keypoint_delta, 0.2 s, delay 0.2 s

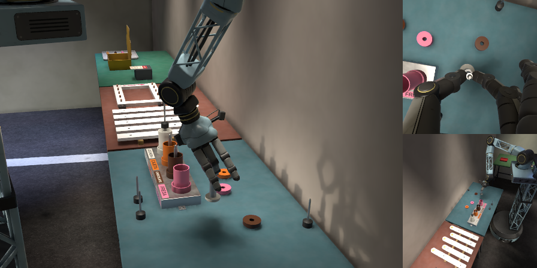R 37 600 1221, 37 93 9, 37 -5 -93, 7, tips 0 -17 176, 30 99 175, 0 13 178, -30 96 176. Camera 1576, 0 37 93, 100 -1 0

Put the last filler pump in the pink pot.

R451459563489499513493500531t500513495i500495501m500480491r500499500
